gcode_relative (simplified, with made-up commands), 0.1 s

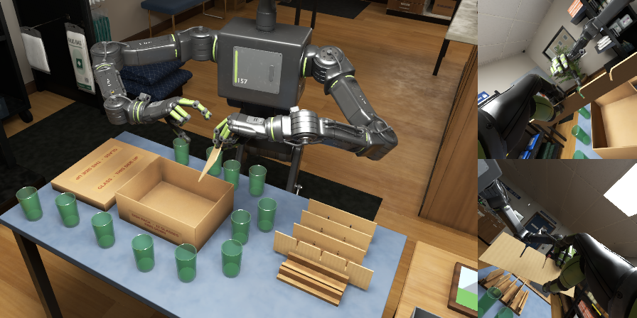R 470 -63 362, -1 84 -55, -12 54 83, 85, tips 15 -3 124, 24 97 125, 6 96 126, -10 40 66, -21 39 60. L 515 29 357, 16 -59 -79, -2 80 -60, 0, tips 15 -39 124, 24 -53 125, 6 -52 125, -10 -42 56, -22 -42 51. Base. Camera 1361 344 981, -77 -24 -60, -33 95 3

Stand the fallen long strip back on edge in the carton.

T1 G91 G1 X0.2 Y-3.2 Z1.8 A0.0 B0.0 C0.0 S85.0
